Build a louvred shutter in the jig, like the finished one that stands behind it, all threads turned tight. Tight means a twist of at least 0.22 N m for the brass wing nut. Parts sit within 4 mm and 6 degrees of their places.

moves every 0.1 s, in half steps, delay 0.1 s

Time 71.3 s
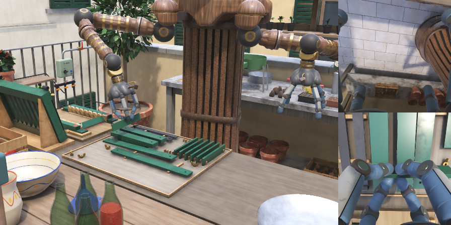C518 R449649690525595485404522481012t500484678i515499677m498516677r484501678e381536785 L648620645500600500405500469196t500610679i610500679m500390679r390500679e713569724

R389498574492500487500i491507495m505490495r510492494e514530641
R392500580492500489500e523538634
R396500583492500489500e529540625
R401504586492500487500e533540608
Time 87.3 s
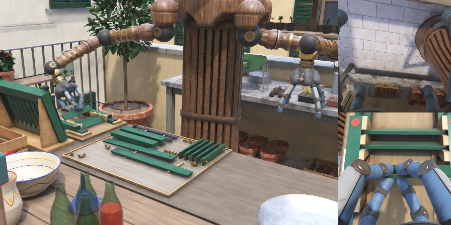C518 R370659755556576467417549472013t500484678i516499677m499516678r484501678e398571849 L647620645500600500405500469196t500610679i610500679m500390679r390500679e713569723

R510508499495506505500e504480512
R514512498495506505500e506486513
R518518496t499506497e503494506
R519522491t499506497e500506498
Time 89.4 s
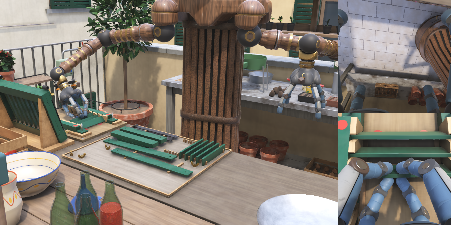C518 R376668750553576463415546474018t500481678i518499678m498519678r481502679e399571850 L647620645500600500405500469196t500610679i610500679m500390679r390500679e713569723

R493470507i501500500r498500500e498480502
R502458502t500499500i501500500m501501500r498499500e494460501
R534450483503500504500t500499500i502500501m501501500e495436505
R571450460505500507500m501502500e494428501
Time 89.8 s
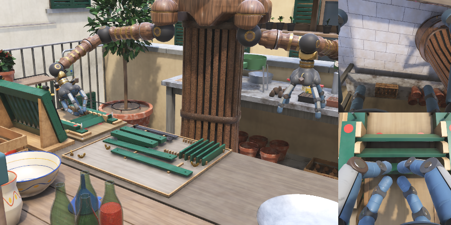C518 R376661751552577463415546474022t500479678i521500678m499521678r479501678e398565851 L647620645500600500405500469196t500610679i610500679m500390679r390500679e713568723

R599464444508500511500t500499501m500501501e493434495
R612482434508500511500t500499501e485440476
R617490429508500511500r499500500
R617490429508500513500
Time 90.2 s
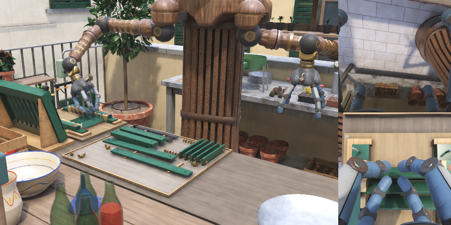C518 R397655738546583468411540476025t500478679i522500679m500522679r478500678e396550849 L648620645500600500405500469196t500610679i610500679m500390679r390500679e713569723

R620492431508500511500e465440424
R618490431508500511500e462436398
R616492431508500511500e463438378
R614494434506500511500e469442363
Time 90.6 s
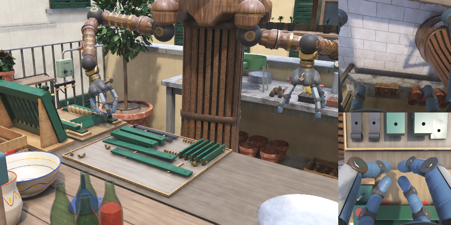C518 R423653722538589474408533479025t500478679i522500679m500522679r477500678e389536831 L647620645501600500405501469196t500610679i610500679m500390679r390500679e713568723

R610494436506498511500e476458354
R608494437508498511500e477518374
R608496437508500511500e475570394
R605498439506502511500
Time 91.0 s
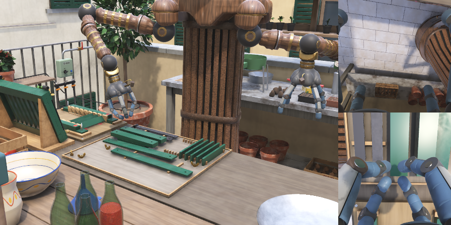C518 R445653709531593480406526479025t500478679i522500679m500522679r477500678e383530801 L648620645500600500405501469196t500610679i610500679m500390679r390500679e713568723

R603498439506502511500
R604500437508500511500e514528337
R602502437508500511500e526536339
R603500439508500511500e533580358
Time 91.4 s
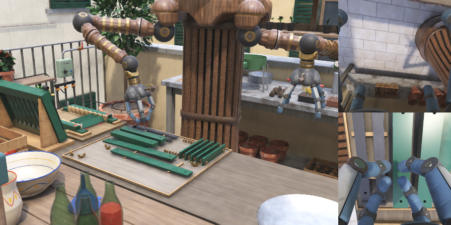C518 R470653693521597486403518481025t500478679i522500679m500522679r477500678e382541769 L648620645501600500405501469196t500610679i610500679m500390679r390500679e713569723

R601500442505500509500e542624379
R601504442505500509500e558640383
R603504439506500511500e580640380
R608504437506500511500e601638383
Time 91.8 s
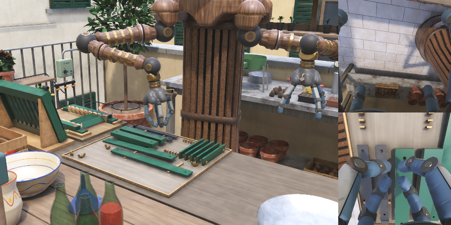C518 R490653681514599491402512482025t500478679i522500679m500522679r477500678e392564740 L648620645500600500405500469196t500610679i610500679m500390679r390500679e713569724

R610506436508500511500e620630391
R609506439508500513500e627588394
R603508439506500513500e623532394
R584512450503500510500e599502416
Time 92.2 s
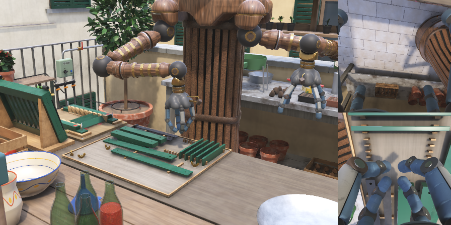C518 R517655665504600499402504483025t500478679i522500679m500522679r477500678e417589715 L648620645500600500405501469196t500610679i610500679m500390679r390500679e713568724

R552516469501500506500e564498451
R524514485
hold
hold
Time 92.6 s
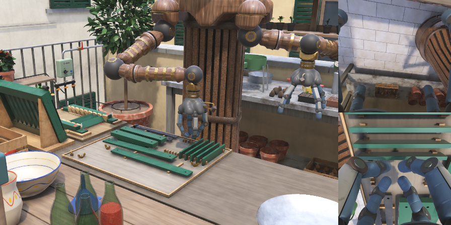C518 R527658659500600501401500483025t500478679i522500679m500522679r477500678e433590702 L648620645500600500405500469196t500610679i610500679m500390679r390500679e713568724

R498500502
R500500502
hold
hold
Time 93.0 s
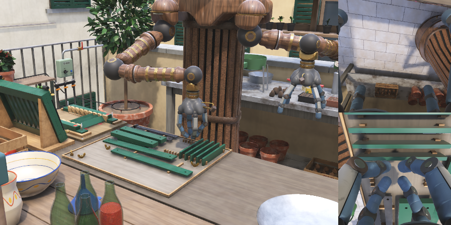C518 R527658658500600500401500483025t500478679i522500679m500522679r477500678e433590703 L648620645500600500405500469196t500610679i610500679m500390679r390500679e713568724

R496498503
hold
hold
R499498504
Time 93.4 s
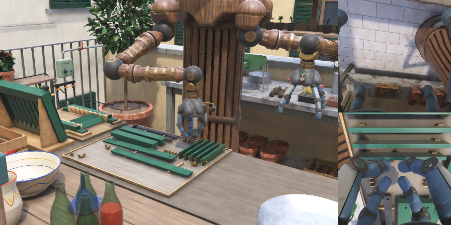C518 R527658658500600500401500483025t500478679i522500679m500522679r477500678e432590703 L648620645500600500405500469196t500610679i610500679m500390679r390500679e713568724

hold
R500500502
R510512497
R519524491
R514530496
R504532499
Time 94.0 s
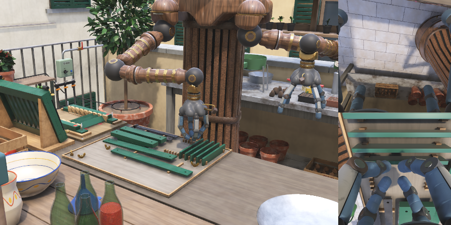C518 R529661657500600500401500483025t500478679i522500679m500522679r477500678e435592702 L648620645500600500405500469196t500610679i610500679m500390679r390500679e713568724

R498530502e504510501
R499524504
R496516503
R498512502
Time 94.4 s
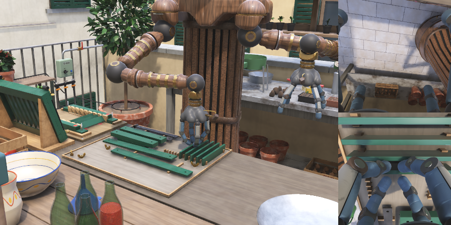C518 R530668657500600500401500483025t500478679i522500679m500522679r477500678e436595702 L648620645500600500405500469196t500610679i610500679m500390679r390500679e713568724

hold
R500502502i503500502
hold
Rt500499500i504499502
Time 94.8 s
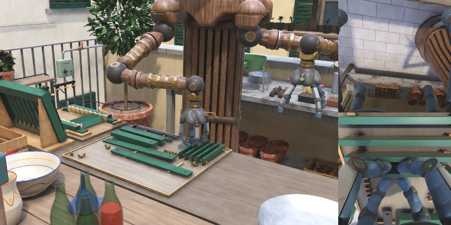C518 R530669657500600500401500483025t500478679i520501678m500522679r477500678e436596703 L648620645500600500405500469196t500610679i610500679m500390679r390500679e713568724

Ri505498502
Rt500503500i500498501m500497500r502500500
Rt500505500i497499501m500494500r504500500
hold
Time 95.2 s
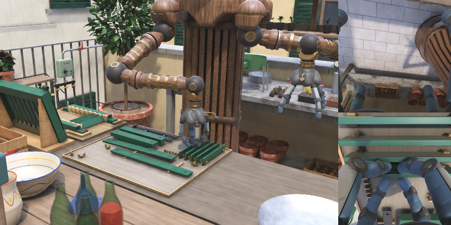C518 R530670657500600500401500483023t500479679i520501678m500521679r478500679e436596703 L648620645500600500405500469196t500610679i610500679m500390679r390500679e713568724

Rt500505500i496499500m500494499r505500500
Rt500505500i501499500m501500499r505500500
Rt500502499i497499499m501495498r503499499
Rt500504496i491500495m501489494r507499495
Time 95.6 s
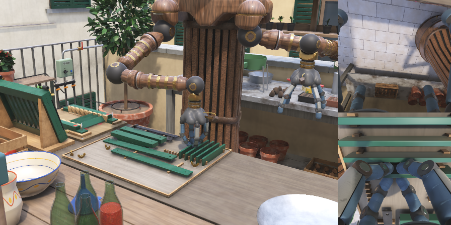C518 R530670657500600500401500483016t500484680i518501679m499519680r481501680e436596703 L648620645500600500405500469196t500610679i610500679m500390679r390500679e713568724

Rt500507495i486500493m501484492r511498493
R498496502t500507496i489501494m501487493r510499494
R498480502t500505497i493503496m503492496r506498497
R495460505
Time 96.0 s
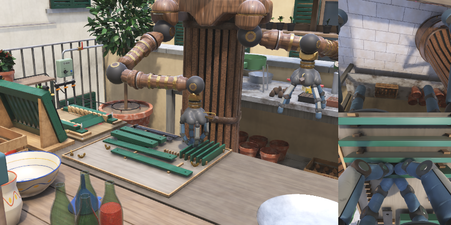C518 R530669657500600500401500483011t500484678i515498678m497515678r483502677e436596703 L648620645500600500405500469196t500610679i610500679m500390679r390500679e713568724

R469444521497500496500i494504497r506497497e463476513
R439438541497500494500m504492496r506496497e429476540
R413454554495500493500e404470564
R400476562495500491500t500507497i491505495m505490495r508496496e391480590
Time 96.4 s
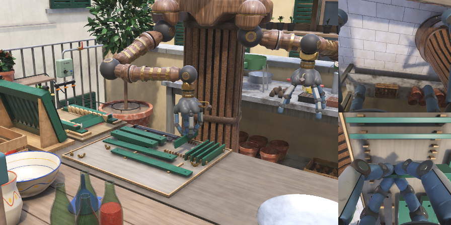C518 R521657662503600498402503483012t500484678i515498678m498515678r483502677e427591707 L648620645500600500405500469196t500610679i610500679m500390679r390500679e713568724

R396484567497500490500t500508496i490505494m505489494r510496495e396494607
R400486564497500490500e405500618
R402488562495500491500r509495495e416498625
R404488562495500491500i490506495e421478628
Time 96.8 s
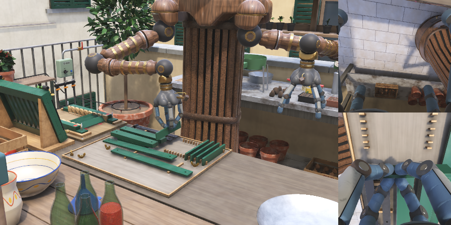C518 R502654674510599493402509482011t500484678i515499677m498515678r484502677e404589730 L648620645500600500405500469196t500610679i610500679m500390679r390500679e713568724

R406486562497500490500e427456627
R403486560497500490500e435432628
R404488562497500492500e446442637
R404490562495500493500i490506494m506488494r509494495e464466648
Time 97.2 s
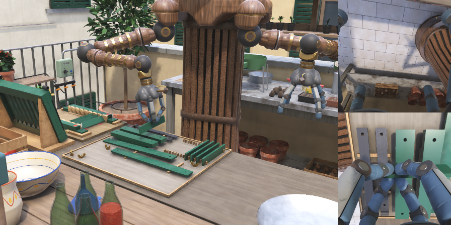C518 R478651689518598488403516482011t500484678i515499678m498515678r484502677e387580760 L648620645500600500405500469196t500610679i610500679m500390679r390500679e713569724

R405492560495500491500e479484656
R403490560497498490500e493486652
R402492562497498490500e505484651
R400494562495500491500i490507494m507489493r509493495e516480647
